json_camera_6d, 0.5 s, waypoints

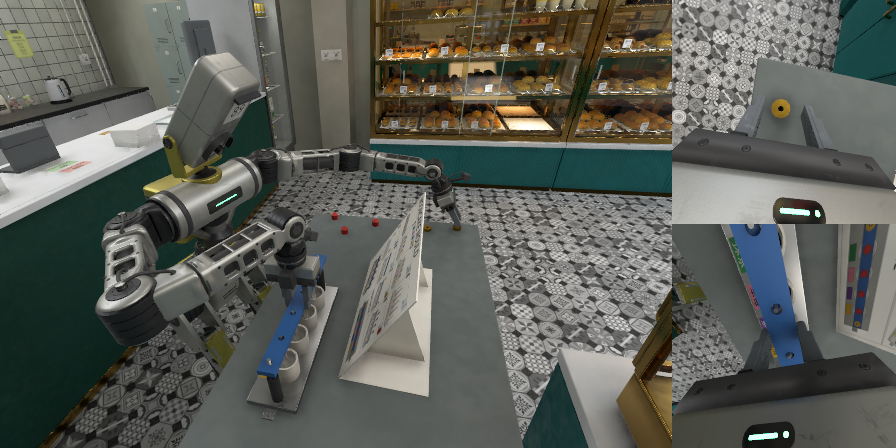R -88 180 778, 6 85 52, 97 8 -24, 35. L 432 -17 1196, 51 79 33, -28 51 -81, 51. Base. Camera 1529, -6 -85 -52
{"right": {"position": [-0.088, 0.180, 0.778], "rotation": [0.245, -0.514, 0.822, 0.968, 0.079, -0.239], "gripper": 0.035}, "left": {"position": [0.432, -0.017, 1.196], "rotation": [0.813, -0.327, -0.481, -0.275, 0.511, -0.814], "gripper": 0.051}, "base": [0.000, 0.000, 0.000]}

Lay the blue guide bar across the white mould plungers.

{"right": {"position": [-0.087, 0.193, 0.787], "rotation": [0.245, -0.514, 0.822, 0.968, 0.080, -0.239], "gripper": 0.021}, "left": {"position": [0.432, -0.017, 1.196], "rotation": [0.813, -0.328, -0.481, -0.276, 0.511, -0.814], "gripper": 0.051}, "base": [0.000, 0.000, 0.000]}
